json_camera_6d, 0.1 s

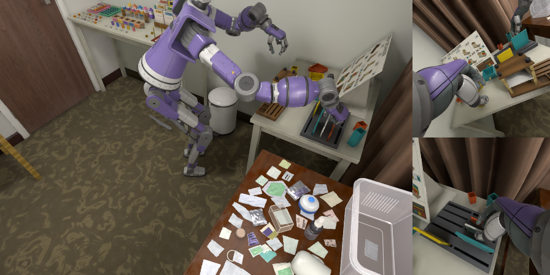R 545 -93 1053, 3 23 97, 87 47 -14, 17, tips 15 31 125, 24 62 125, 6 63 125, -10 40 66. L 376 -457 1270, 19 72 67, -87 -20 46, 26, tips 15 -26 124, 24 -67 125, 6 -67 125, -10 -40 66. Base. Camera 1590, -3 -68 -74
{"right": {"position": [0.545, -0.093, 1.053], "rotation": [0.489, -0.853, 0.184, 0.872, 0.470, -0.138], "gripper": 0.017, "thumb": [0.015, 0.031, 0.125], "index": [0.024, 0.062, 0.125], "middle": [0.006, 0.063, 0.125], "ring": [-0.010, 0.040, 0.066]}, "left": {"position": [0.376, -0.457, 1.270], "rotation": [-0.461, 0.669, -0.583, -0.866, -0.197, 0.459], "gripper": 0.026, "thumb": [0.015, -0.026, 0.124], "index": [0.024, -0.067, 0.125], "middle": [0.006, -0.067, 0.125], "ring": [-0.010, -0.040, 0.066]}, "base": [0.000, 0.000, 0.000]}

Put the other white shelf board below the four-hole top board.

{"right": {"position": [0.545, -0.086, 1.059], "rotation": [0.489, -0.853, 0.184, 0.872, 0.469, -0.142], "gripper": 0.017, "thumb": [0.015, 0.031, 0.125], "index": [0.024, 0.062, 0.125], "middle": [0.006, 0.063, 0.125], "ring": [-0.010, 0.040, 0.065]}, "left": {"position": [0.376, -0.457, 1.270], "rotation": [-0.461, 0.669, -0.583, -0.866, -0.197, 0.459], "gripper": 0.026, "thumb": [0.015, -0.025, 0.124], "index": [0.024, -0.067, 0.125], "middle": [0.006, -0.067, 0.125], "ring": [-0.009, -0.041, 0.066]}, "base": [0.000, 0.000, 0.000]}
